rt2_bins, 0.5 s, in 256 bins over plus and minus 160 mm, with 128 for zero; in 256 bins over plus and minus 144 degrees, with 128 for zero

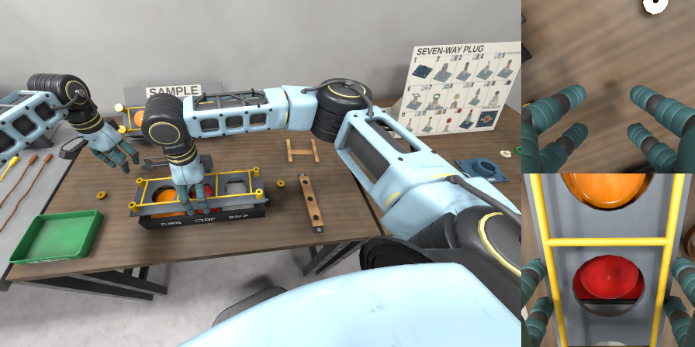R 427 5 96, -1 -1 -100, 95 -30 0, 97, tips 19 -56 132, 19 57 132, -19 57 132, -19 -56 132. L 619 186 87, 0 0 -100, 74 67 0, 34, tips 19 25 131, 19 -26 131, -19 -26 131, -19 25 131. Base. Camera 123 -30 525, 54 -24 -80, -41 -91 0

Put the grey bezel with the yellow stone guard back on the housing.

0 128 127 113 128 128 128 67 128 128 128 128 128 128 128 128 128 128 128 128 128 128 128 128 128 128 176 128 128 128 128 128 128 128 128 128 128 128 128 128 128 128
